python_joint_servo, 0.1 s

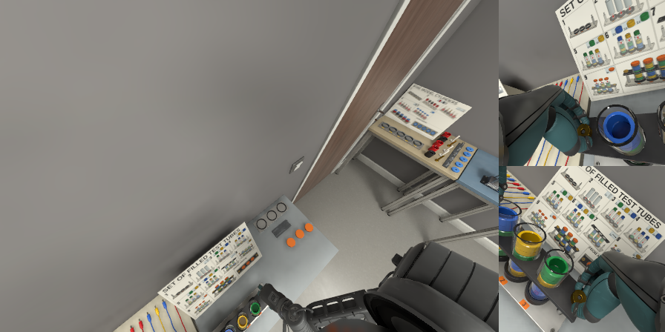R joints -27 28 -59 96 -55 -45 81, 116 -63 108, 0 0 -100, 97 25 0, 19, tips 15 29 124, 24 63 125, 6 64 125, -10 40 63. L joints -9 41 -83 99 -37 -80 132, 110 203 107, 0 0 -100, -85 -53 0, 18, tips 16 -30 124, 24 -62 125, 7 -64 126, -10 -40 64. Torso joints 705. Base. Camera 217 -43 1057, 45 -34 -83, -60 -80 0
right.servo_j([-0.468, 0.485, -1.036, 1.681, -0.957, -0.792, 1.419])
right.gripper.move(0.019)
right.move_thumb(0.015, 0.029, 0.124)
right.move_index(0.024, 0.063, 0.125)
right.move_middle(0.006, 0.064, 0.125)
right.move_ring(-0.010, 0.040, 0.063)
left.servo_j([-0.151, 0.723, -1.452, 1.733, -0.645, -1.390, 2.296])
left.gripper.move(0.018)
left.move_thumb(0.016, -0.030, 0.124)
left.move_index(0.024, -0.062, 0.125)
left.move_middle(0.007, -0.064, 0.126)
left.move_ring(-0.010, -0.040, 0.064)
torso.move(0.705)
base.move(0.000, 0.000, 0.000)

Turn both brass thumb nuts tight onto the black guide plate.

right.servo_j([-0.529, 0.374, -0.970, 1.639, -1.034, -0.930, 1.595])
right.gripper.move(0.004)
right.move_thumb(0.017, 0.048, 0.118)
right.move_index(0.022, 0.055, 0.123)
right.move_middle(0.006, 0.055, 0.121)
right.move_ring(-0.010, 0.040, 0.060)
left.servo_j([-0.078, 0.793, -1.562, 1.751, -0.729, -1.265, 2.187])
left.gripper.move(0.003)
left.move_thumb(0.017, -0.051, 0.116)
left.move_index(0.022, -0.053, 0.122)
left.move_middle(0.006, -0.052, 0.121)
left.move_ring(-0.010, -0.040, 0.061)
